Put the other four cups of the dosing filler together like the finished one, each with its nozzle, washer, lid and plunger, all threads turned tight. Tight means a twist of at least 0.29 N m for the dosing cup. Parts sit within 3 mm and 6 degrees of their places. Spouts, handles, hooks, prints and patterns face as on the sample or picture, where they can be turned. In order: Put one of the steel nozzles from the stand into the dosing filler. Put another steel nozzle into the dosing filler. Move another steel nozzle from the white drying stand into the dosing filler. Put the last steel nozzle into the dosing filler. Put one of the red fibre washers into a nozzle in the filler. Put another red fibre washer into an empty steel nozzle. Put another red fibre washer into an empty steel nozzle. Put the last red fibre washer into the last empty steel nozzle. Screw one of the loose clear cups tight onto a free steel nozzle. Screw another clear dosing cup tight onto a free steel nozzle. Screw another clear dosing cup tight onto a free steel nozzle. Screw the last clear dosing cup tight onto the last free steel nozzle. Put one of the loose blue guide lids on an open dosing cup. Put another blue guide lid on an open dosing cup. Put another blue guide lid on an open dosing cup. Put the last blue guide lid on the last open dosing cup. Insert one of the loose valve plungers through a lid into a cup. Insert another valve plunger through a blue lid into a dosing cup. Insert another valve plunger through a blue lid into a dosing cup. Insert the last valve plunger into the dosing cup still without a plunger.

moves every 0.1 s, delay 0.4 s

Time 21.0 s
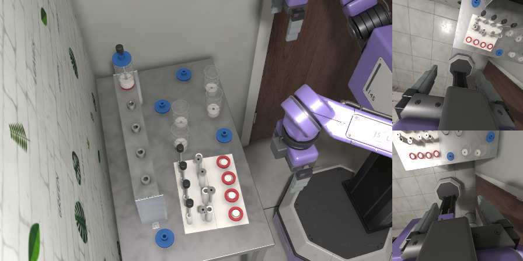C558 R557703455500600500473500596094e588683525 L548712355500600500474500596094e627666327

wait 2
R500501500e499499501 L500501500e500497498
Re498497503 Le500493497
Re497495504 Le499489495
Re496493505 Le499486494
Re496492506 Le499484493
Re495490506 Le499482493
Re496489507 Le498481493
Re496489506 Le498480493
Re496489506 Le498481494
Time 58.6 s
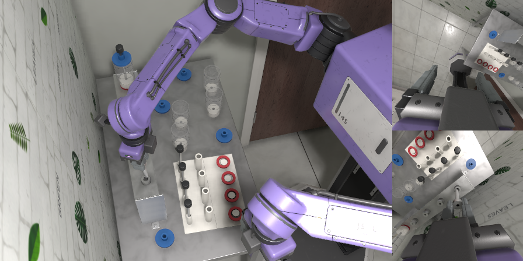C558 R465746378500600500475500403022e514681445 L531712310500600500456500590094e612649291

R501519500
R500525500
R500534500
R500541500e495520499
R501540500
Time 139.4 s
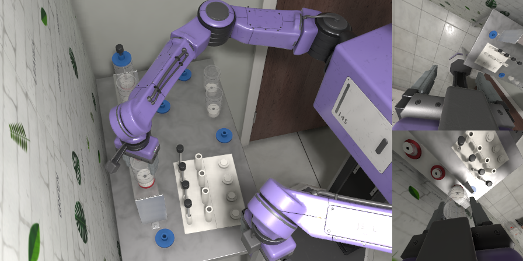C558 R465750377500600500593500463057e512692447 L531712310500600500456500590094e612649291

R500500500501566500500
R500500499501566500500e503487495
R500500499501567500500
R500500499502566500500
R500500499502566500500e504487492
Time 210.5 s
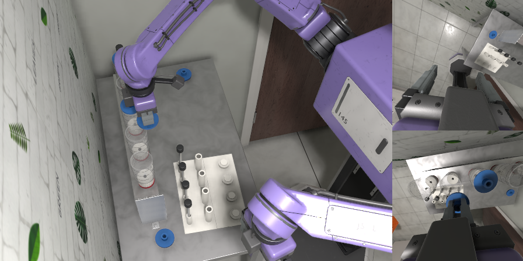C558 R468735404501600500474500597017e525663463 L531712310500600500456500590094e612649291

hold
R500500501
hold
R500504501
R501509502
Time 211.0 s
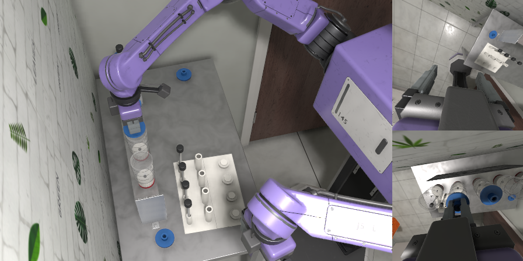C558 R460736398500600500474500597017e521666454 L531712310500600500456500590094e612649291

R501513502
R500514501
R500513500
R500513500
R500514501
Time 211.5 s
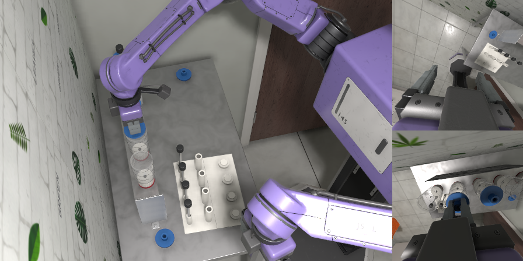C558 R460738398500600500474500597017e521667454 L531712310500600500456500590094e612649291

R499513501
R499508501
R499503501500500499511
R499502501
hold
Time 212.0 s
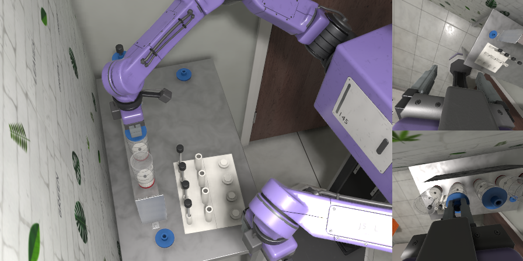C558 R460741398500600500474500596017e521668454 L531712310500600500456500590094e612649291

hold
hold
hold
hold
R499494502
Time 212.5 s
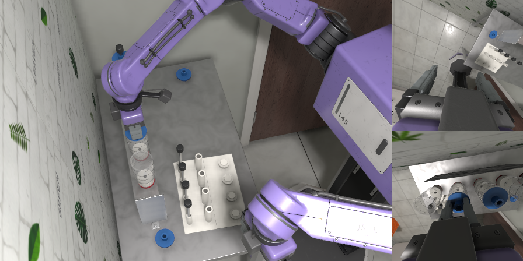C558 R460741398501600500474500596028e521668454 L531712310500600500456500590094e612650291

R500486502
R504478500e505492505
R511474498500500501500e507489507
R526471494500500502500e513483512
R539470491500500502505e519477515
R550474484500500502500e521475513
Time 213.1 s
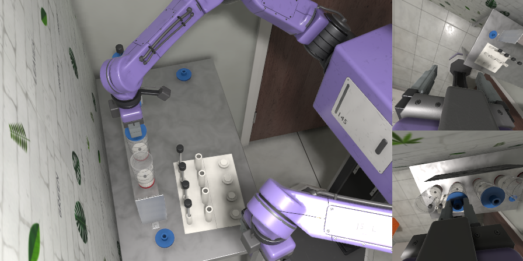C558 R460738399501600500474500596028e521667454 L530712310500600500457500590094e612649291

R554482477500500502500e519477507
R550497469499500502500
R542511462
R530528458499500501500
R519540457500500501500e491505465
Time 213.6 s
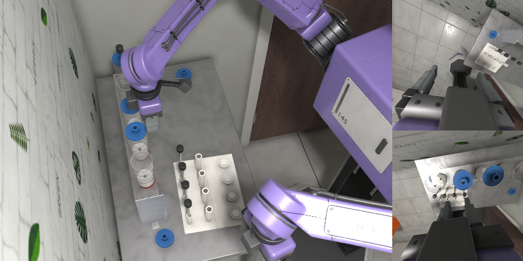C558 R474726395497600499474500597033e527659459 L531712310500600500456500590094e612649291

R508549459499500502500e486513462
R500553461499500502500e483520460
R494555464499500502500e483524460
R491556466499500503500e484528460
R488558469
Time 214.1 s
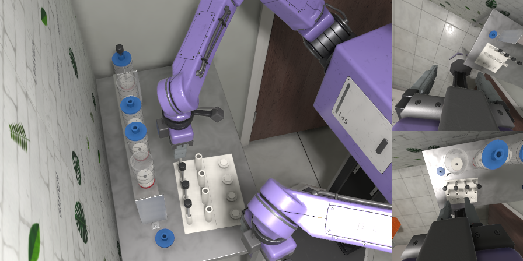C558 R489735378495600499474499597033e529655451 L531712310500600500456500590094e612649291

R486559471498500503500
R484560473498500503500
R484560475498500503500e490542467
R484561478499500503500e492546469
R485561482499500503500e494548473
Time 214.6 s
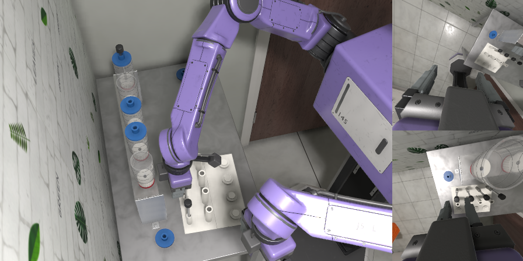C558 R485759363492600499474499597033e522665434 L531712310500600500456500590094e612649291

R488558487499500503500
R492553491
R495542496
R497531499
R498518500
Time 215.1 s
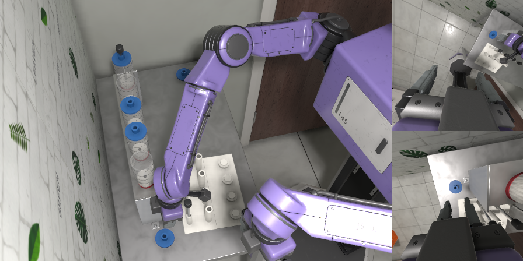C558 R479785353489599498474499597033e518684419 L531712310500600500456500590094e612649291

hold
R500502500
hold
hold
R499505500
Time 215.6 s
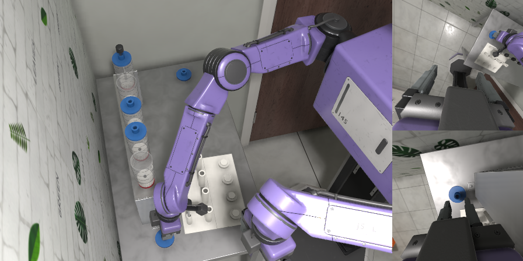C558 R477800352487599497474500597033e518697413 L531712310500600500456500590094e612649291

R499512500500500501500
R498522499
R498527499
R497528499
R497524499
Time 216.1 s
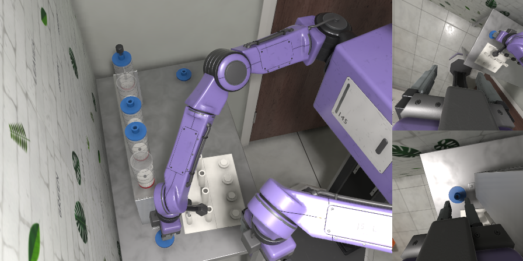C558 R477801352487599497474500597033e518697413 L531712310500600500456500590094e612649291

R498516499
R499509500
hold
R500501500
hold
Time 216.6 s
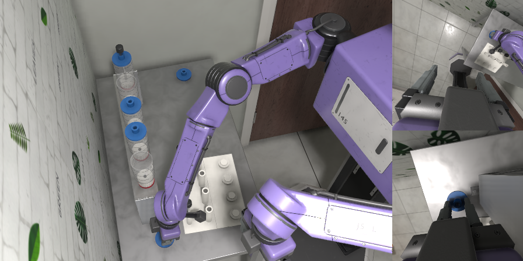C558 R476812351486599497474499597033e519706410 L531712310500600500456500590094e612649291

R500500500500500500480
R500500500
hold
hold
R500500500500499500495
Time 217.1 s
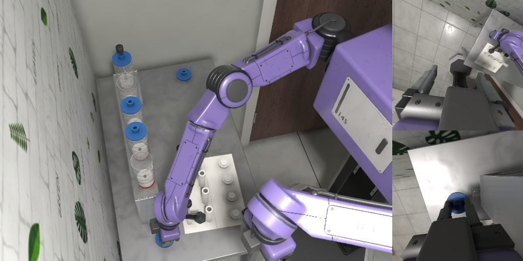C558 R476813351486599497474500597030e520708409 L531712310500600500456500590094e612649291

hold
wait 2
R500492500e497496504
R500482500
R500463500
R500448500
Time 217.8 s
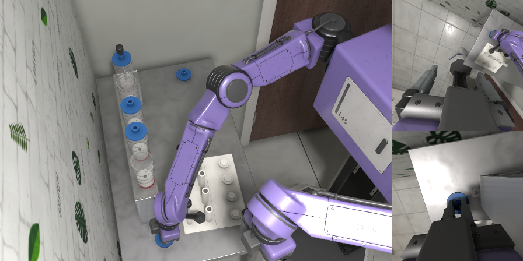C558 R476813351486599497473500596018e520708409 L531712310500600500456500590094e612649291

R501437500
R501433500e499454515
R501432500e501457517
R500431500e503460517
R500431501e505462516
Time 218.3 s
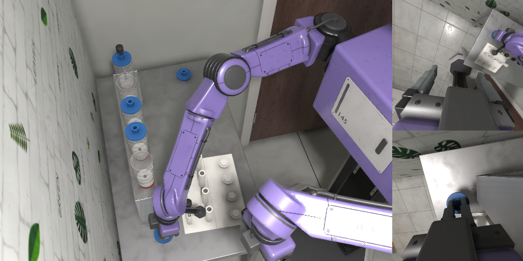C558 R476800351486599496473500596018e518700412 L531712310500600500456500590094e612649291

R499431501e507465515
R498431503e508467516
R497432506e508470516
R495433512
R492436519
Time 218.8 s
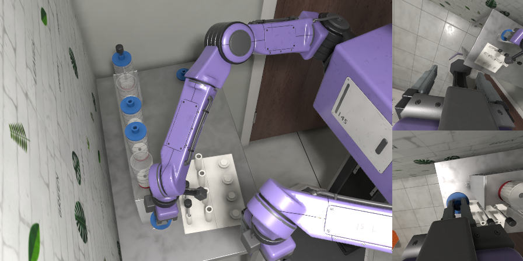C558 R476771351486599496473500596018e519681419 L531712310500600500456500590094e612649291

R488443529
R484452538
R480471547e499490537
R478488550e496498538
R481503543
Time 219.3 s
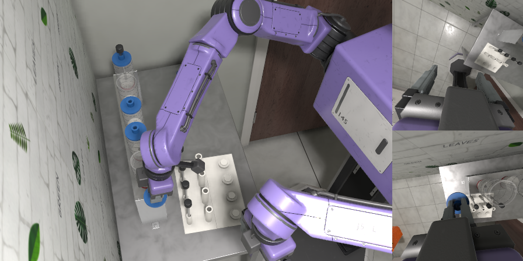C558 R474742356486599496473500596018e522667427 L531712310500600500456500590094e612649291

R486508531
R492507516
hold
hold
hold
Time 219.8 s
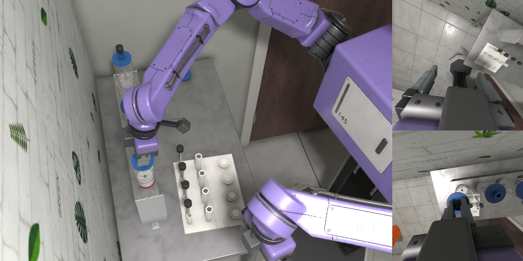C558 R466733375486599496473500596018e523663442 L531712311500600500456500590094e612649291

hold
R500505501500501500500
R501509501
R501514500
R501514500
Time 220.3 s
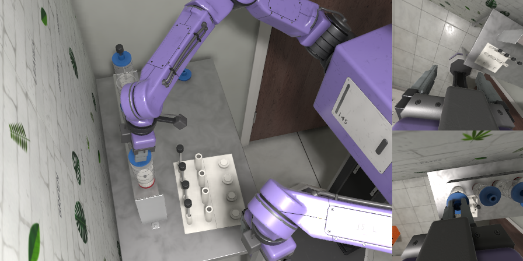C558 R465735377486599497473499596018e522664444 L531712310500600500456500590094e612649291

R500514500
R500513500
R500514501
R500513501
R500508501
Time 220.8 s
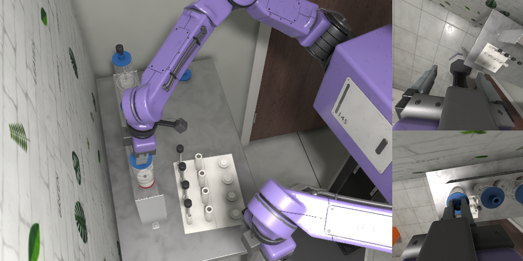C558 R465739377486599497474499597018e522664444 L531712310500600500456500590094e612649291

R500503501501499499511
R500502501
hold
hold
hold
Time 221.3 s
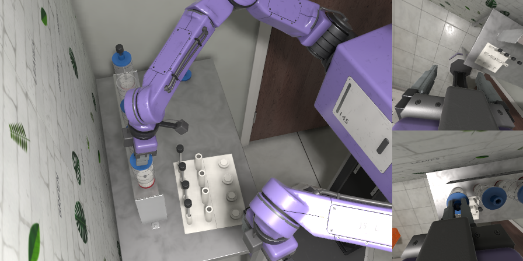C558 R465740377485599496475500597019e522665444 L531712310500600500456500590094e612649291

hold
hold
R500492499e500500502
R500483499
R500473500
R501469502500501500500
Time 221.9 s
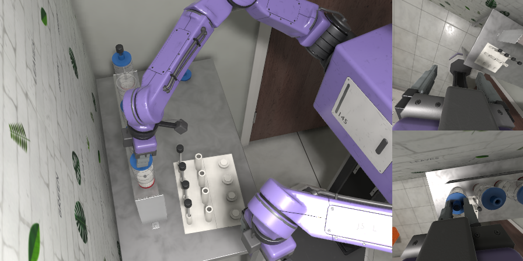C558 R465740378486599497474499597029e522665444 L531712310500600500456500590094e612649291

R505477509500505499500
R510490518499509499505
R515507530499515498500
R518519540499519498500e508494534
R519526545499522497500e508496536
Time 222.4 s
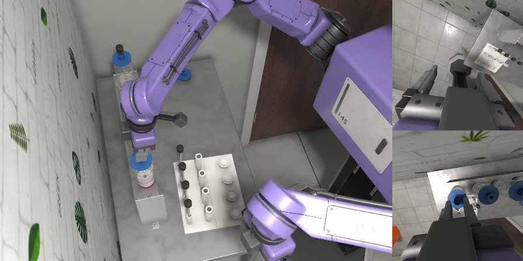C558 R465732378486599497474499597029e523663445 L531712310500600500456500590094e612649291

R519529547499523497500e509498536
R518530546499523498500e510498532
R518531546500523498500e510500530
R517531546500523498500e510501528
R516531547500523498500e510502527
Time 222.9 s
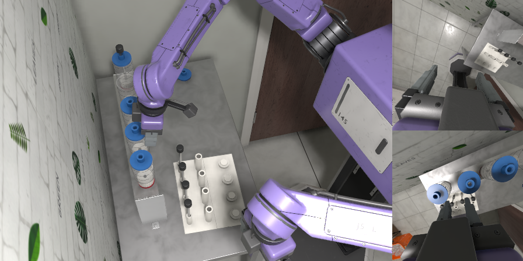C558 R471735390487599498496501600034e527659456 L531712310500600500456500590094e612649291

R514531548500523498500e510503526
R513531548500524498500e509504524
R512530548501524498500e509504522
R512530547501523498500e509504520
R511530548501523499500e510504519
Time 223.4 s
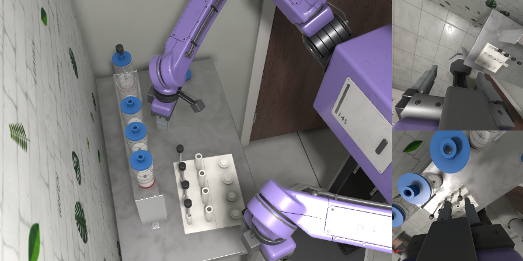C558 R479750412490600501534502594034e532659469 L531712310500600500456500590094e612649291

R511530549501523499500e510504518
R509529550501523499500e509504516
R509529549501523499500e507504514
R507528550502523500500e506505512
R507528550502523500500e504504508
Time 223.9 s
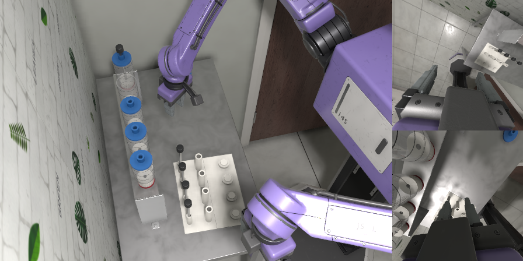C558 R485763433494600504564501576034e536661479 L531712310500600500456500590094e612649291

R506528550502523500500e500499499
R505527551502523500500e497498495
R504527551502523500500e493498490
R503526551502524500500
R502525552502523500500
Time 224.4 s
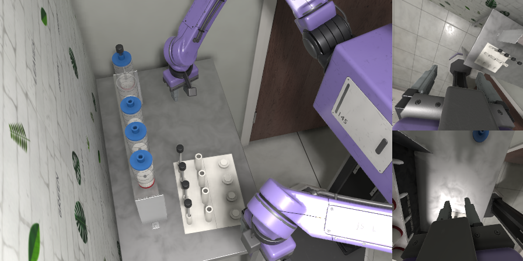C558 R488776455497600507587499550034e539663486 L531712310500600500456500590094e612649291

R501525552502523501500
R500525553502523501500
R499524553503523501500e496521513
R497522552503523501500e497523515
R497521549503521501500e498524515
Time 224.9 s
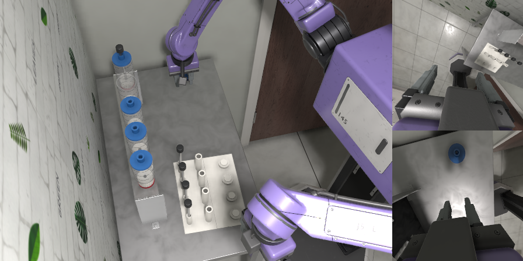C558 R490788477500600510599498516034e537664484 L531712310500600500456500590094e612649291

R497516540502517501500
R498511529502512501500
R498505515501507501500
hold
R500500501
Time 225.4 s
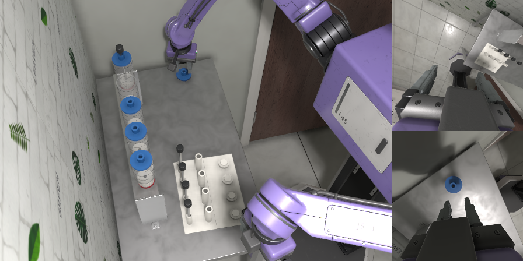C558 R489798500503599513598499482034e536673490 L531712310500600500456500590094e612649291

hold
hold
R499506501
R500512501
R500522502
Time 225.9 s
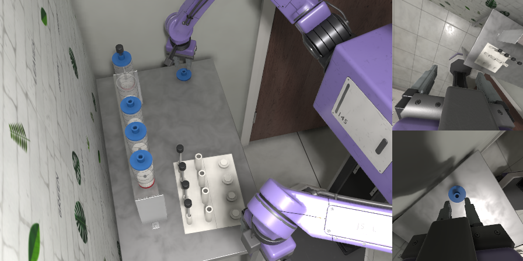C558 R489800505503599513597500474034e535677492 L531712310500600500456500590094e612649291

R500527504
R500529504e496526507
R501524504e498523507
R501516503
R501509502
hold
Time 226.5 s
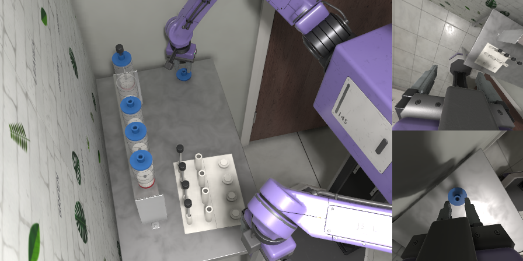C558 R489806506504599513597500474034e534682493 L531712310500600500456500590094e612649291

hold
hold
R500500500500500500479
hold
hold
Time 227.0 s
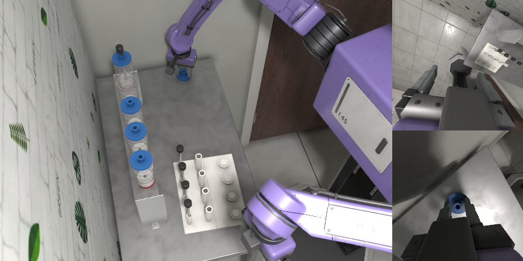C558 R489813507503599513597500474034e533689495 L531712310500600500456500590094e612649291

hold
hold
R500500500
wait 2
R500491499500499500500
R499480497
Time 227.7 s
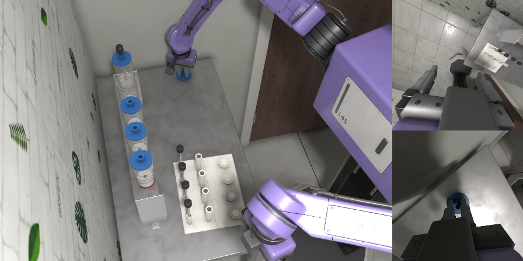C558 R489813507503599513597500474017e533689495 L531712310500600500456500590094e612649291

R494463491500496500500
R491449484500494499500e508461490
R487440477500492499500e511457489
R486437473500492499500
R484438470500492500500e509458479
R483439468500492500500e506459472
R481440466500491500500e506462470
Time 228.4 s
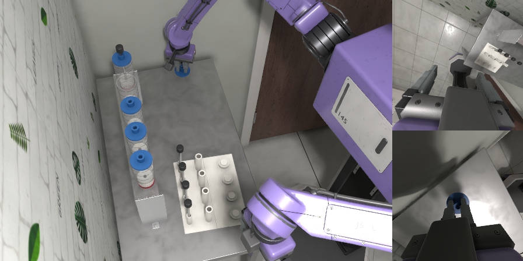C558 R487803505502599513598501478017e534680492 L531712311500600500456500590094e612649291

R480440464499491499500
R479442462499491499500
R479443462499492499500
R478445461500492500500e508483484
R477446460500491500500
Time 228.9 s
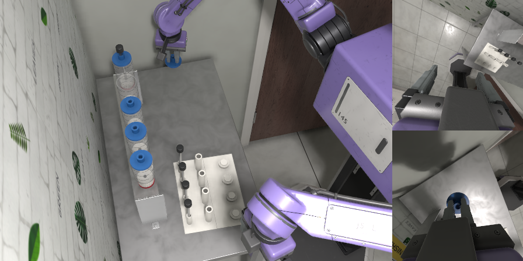C558 R480776492501599514600501490017e538661483 L531712310500600500456500590094e612649291

R477448458500491500500
R476449457500491500500
R475452455500492500500e494495478
R473455453500492500500
R472462450500492500500
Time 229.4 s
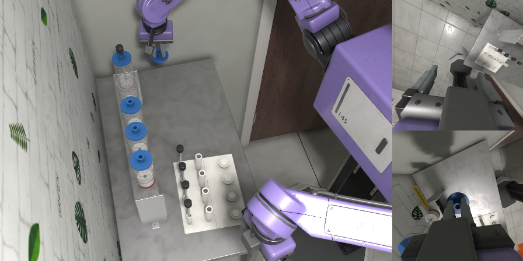C558 R471752476499599514600500503017e542652475 L531712310500600500456500590094e612649291

R471471449500492500500
R474490453500492500500
R478507462500493500500
R486521476499495501500e483514488
R492524487499496501500e489511496
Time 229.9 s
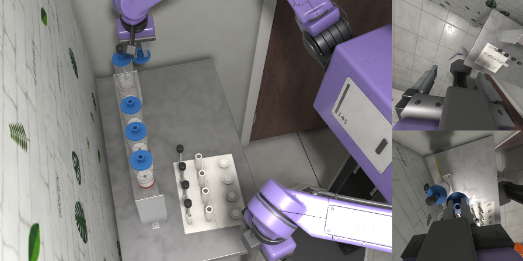C558 R459731456498599514599500516017e538649464 L531712310500600500456500590094e612649291

R497518496e494506501
Re497502501
hold
hold
hold
